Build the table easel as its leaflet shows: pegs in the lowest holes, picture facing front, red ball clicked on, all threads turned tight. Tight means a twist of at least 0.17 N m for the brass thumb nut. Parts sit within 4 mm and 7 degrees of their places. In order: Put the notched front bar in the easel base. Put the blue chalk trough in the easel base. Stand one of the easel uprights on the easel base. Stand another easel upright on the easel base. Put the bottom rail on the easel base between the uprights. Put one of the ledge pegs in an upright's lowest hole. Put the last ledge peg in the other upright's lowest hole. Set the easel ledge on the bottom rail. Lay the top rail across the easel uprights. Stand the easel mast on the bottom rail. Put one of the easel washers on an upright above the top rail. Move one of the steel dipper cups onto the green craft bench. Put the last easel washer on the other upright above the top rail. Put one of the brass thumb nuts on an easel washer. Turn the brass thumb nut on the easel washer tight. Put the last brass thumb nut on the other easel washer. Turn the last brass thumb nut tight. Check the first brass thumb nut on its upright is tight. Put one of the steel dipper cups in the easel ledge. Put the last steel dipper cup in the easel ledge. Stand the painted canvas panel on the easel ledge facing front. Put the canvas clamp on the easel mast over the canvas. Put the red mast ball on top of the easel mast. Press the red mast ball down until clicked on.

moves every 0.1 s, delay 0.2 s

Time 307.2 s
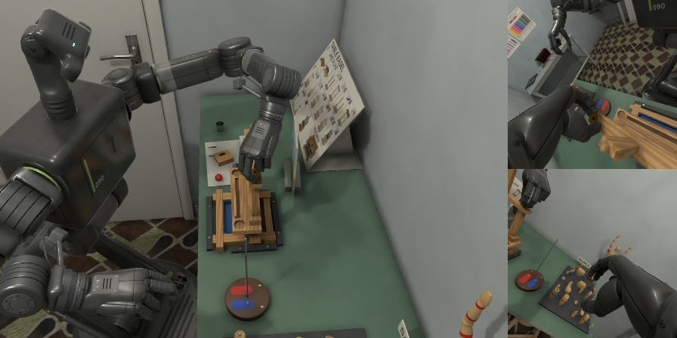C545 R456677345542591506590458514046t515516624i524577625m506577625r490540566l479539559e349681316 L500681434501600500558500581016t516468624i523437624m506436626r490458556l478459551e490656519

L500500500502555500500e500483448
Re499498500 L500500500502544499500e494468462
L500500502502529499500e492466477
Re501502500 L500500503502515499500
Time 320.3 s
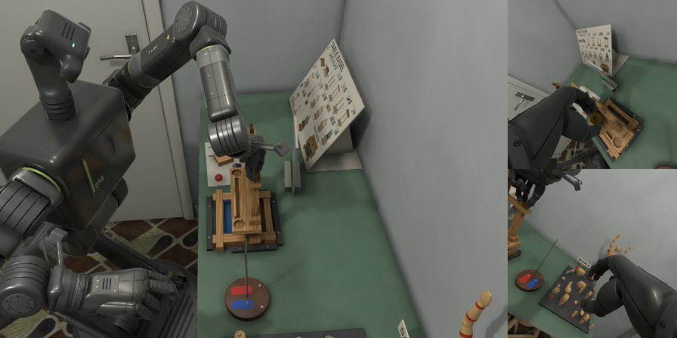C545 R456677345542591506590458514046t515516624i524577625m506577625r490540566l479539559e349681316 L500682433501600500472500404020t515470624i524435625m506436625r490460565l478460559e470613480

Lt500496499i500501500m500503499
Lt501489498i499502499m500506498r500500498l501500498
L500500501500501500500i499502499r500500497
L500499501500512500500i499504498r500500497l501500497
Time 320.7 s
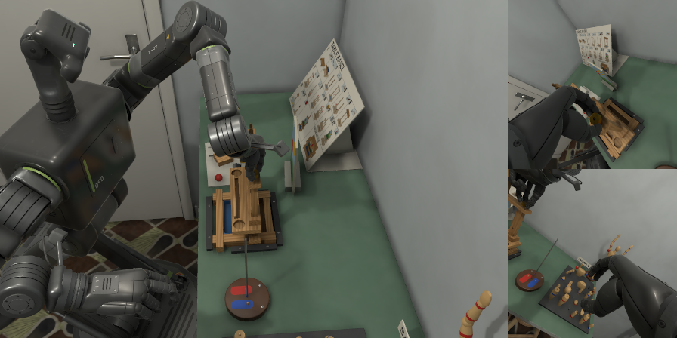C545 R456677345542591506590458514046t515516624i524577625m506577625r490540566l479539559e349681316 L500682433501600500472500404019t515471624i524436626m506437625r490460566l478460560e470613480

L500499501500527500500t500491497i499505498m500505498r500500497e497492514
L500499502500542500500m500506498r500500497l501500498
L500499501500553500500t499491497r500500497l500500498
L500499501501559500500t499490497r500500497l500500498e501496546
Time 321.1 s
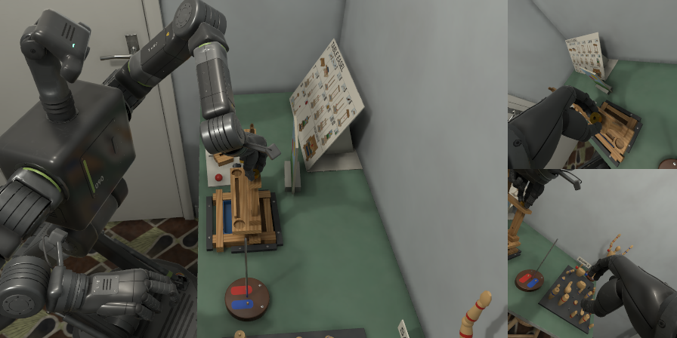C545 R456677345542591506590458514046t515516624i524577625m506577625r490540566l479539559e349681316 L500682433501600500451501413017t516469624i523436625m506438625r490460563l479460556e470612483

L499499501501561500500t499489497i500506499r500500497l500500498
L499499501501561500500t499487496m500506497r500499497l500499498e505509557
L499499502500561500500i499506498m500507497l500499498
L499499502500560500500r500499498l500499498e508525560
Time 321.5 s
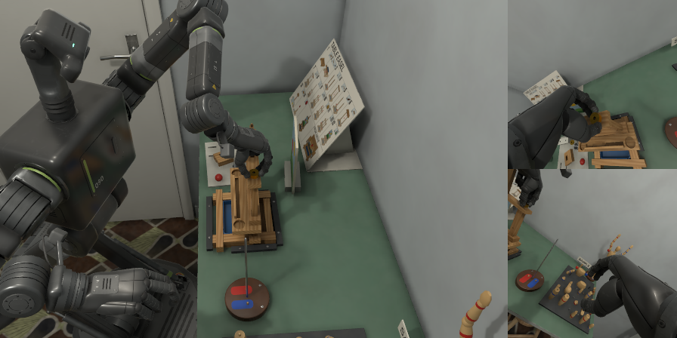C545 R456677345542591506590458514046t515516624i524577625m506577625r490540566l479539559e349681316 L500682433501600500403501474017t516469624i524437625m506438625r490460559l479460554e470610499

L500500502500559500500r500499499
L500499502500556500500
L501499502500553500500
L501499502500549500500r499499499l500499499e508533523
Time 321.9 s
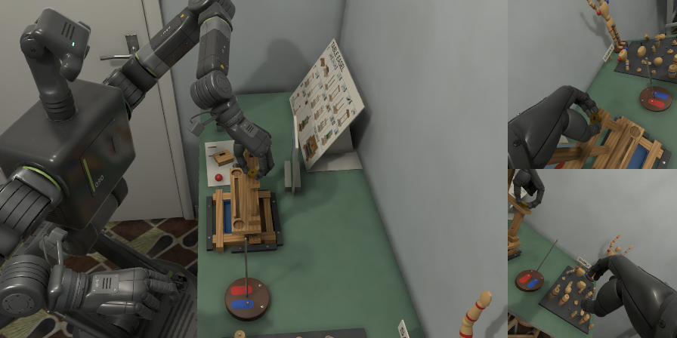C545 R456677345542591506590458514046t515516624i524577625m506577625r490540566l479539559e349681316 L499682433501600500414501552016t516469624i523437625m506438625r490459557l478459551e473619522

L502499502500545500500
L501499502500536500500
L501499501500521500500
L500499501
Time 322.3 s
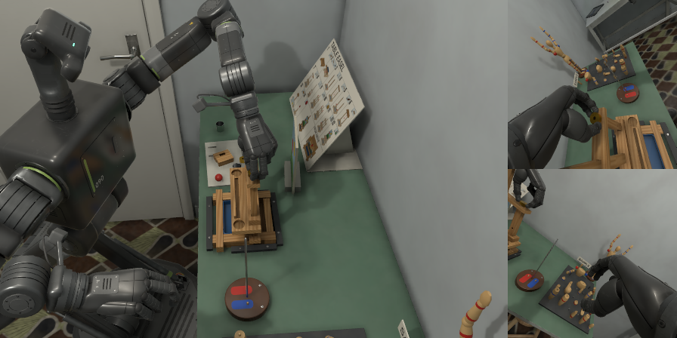C545 R456677345542591506590458514046t515516624i524577625m506577625r490540566l479539559e349681316 L500682433501600500462501593016t516469624i523437625m506438625r490458556l478458551e477632533

hold
hold
hold
Lt498487496r500499500
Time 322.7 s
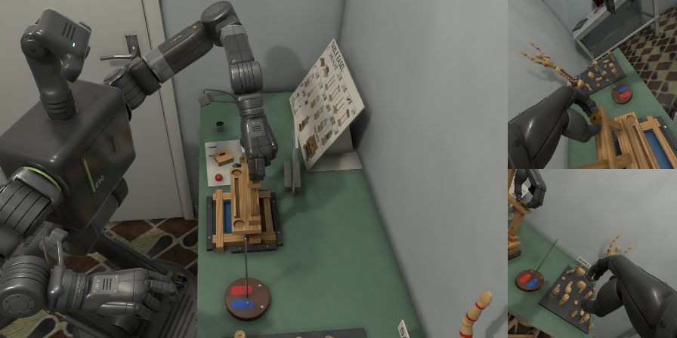C545 R456677345542591506590458514046t515516624i524577625m506577625r490540566l479539559e349681316 L500682433501600500474500597016t516469624i523437625m506438625r490458556l478458550e478636534

hold
Lt499478492i499510497m500511495l501501501
Lt501467486i498516495m499517492r500500501
L500499501500511500500t502467485i498516494e506512498
L500499501501531500500t502467485i497516494m499518491r500500499e517536493
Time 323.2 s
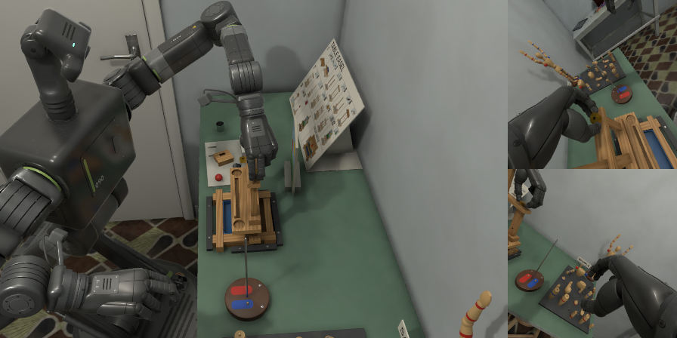C545 R456677345542591506590458514046t515516624i524577625m506577625r490540566l479539559e349681316 L500682433501600500474500596016t515469624i524437625m506438625r490457556l478458551e478636534

L502499501501548500500l500499500e526551480
L503500502501557501500
L502499501500560501500
L500499501500562500500e517512451
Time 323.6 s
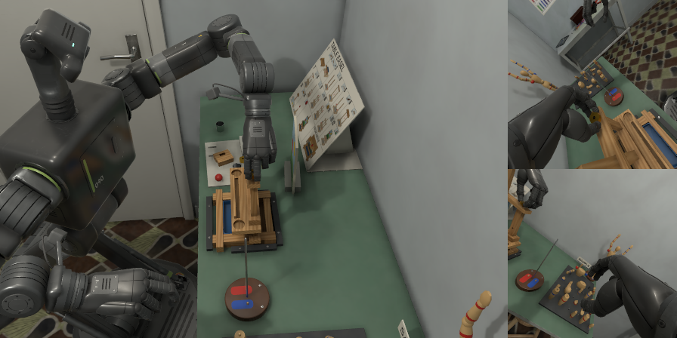C545 R456677345542591506590458514046t515516624i524577625m506577625r490540566l479539559e349681316 L500682434501600501507499600014t515467624i524438625m505439625r490457556l478459551e484647530

L499499501500553500500
L500499501500532500500
hold
Lt498468485m501516492
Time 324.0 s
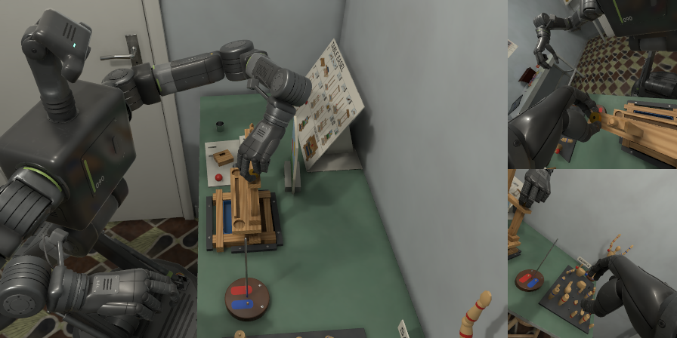C545 R456678345542591506590458514046t515516624i524577625m506577625r490540566l479539559e349681316 L500682433501600500575500566014t517467624i524438625m504439625r490457556l478458551e491655514

hold
L499499502
hold
Lt496468485
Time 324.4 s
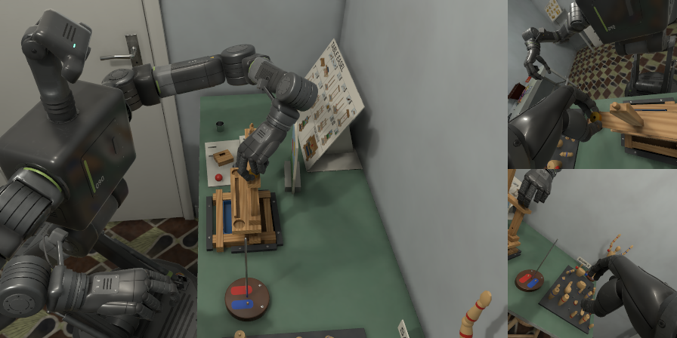C545 R456677345542591506590458514046t515516624i524577625m506577625r490540566l479539559e350681316 L501682433500600499582500558014t518467624i524437625m506439625r490457556l478458551e491655511

hold
hold
hold
L500499502500507499500
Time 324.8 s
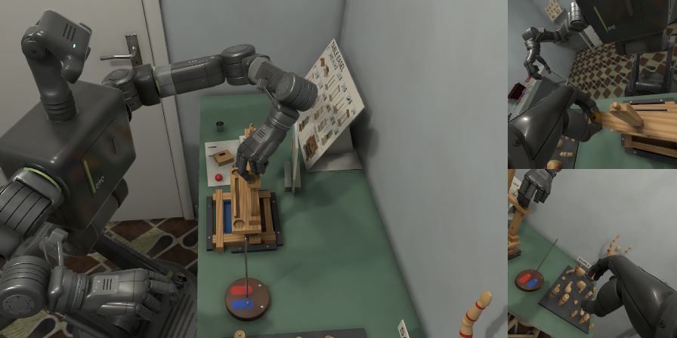C545 R456677345542591506590458514046t515516624i524577625m506577625r490540566l479539559e349681316 L500682433500600500582500558014t518467624i524437625m506439625r490457556l478458551e491655511

L500499502501514499500t496469486e501495486
L500499502501518500500
L500499502501519500500
L500500502500519500500
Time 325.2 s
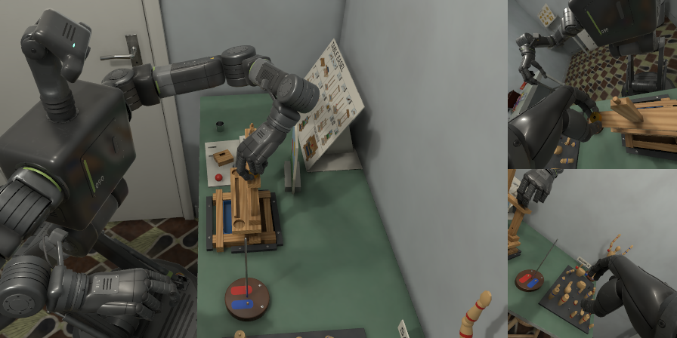C545 R456677345542591506590458514046t515516624i524577625m506577625r490540566l479539559e349681316 L501682433501600500588499548014t518467624i524437625m506439625r490457556l478458551e492655509

L500500501500517500500t495469486
L500499502500511500500
hold
hold
